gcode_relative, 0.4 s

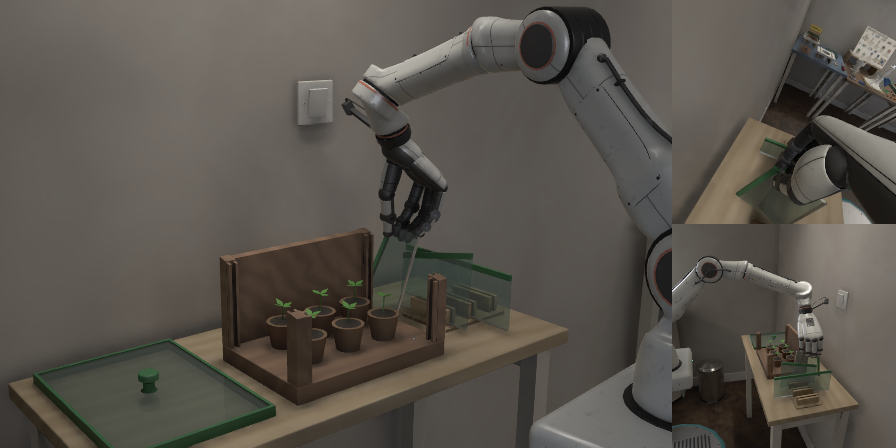R 746 -201 176, 20 16 -97, -22 -95 -20, 0, tips 22 57 177, 30 79 178, 5 77 177, -17 75 172, -39 76 155. Base. Camera -300 971 575, 70 -67 -24, -69 -72 0

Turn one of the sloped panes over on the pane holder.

G91 G1 X0.9 Y6.6 Z31.7 A0.2 B0.3 C-0.1 S0.0
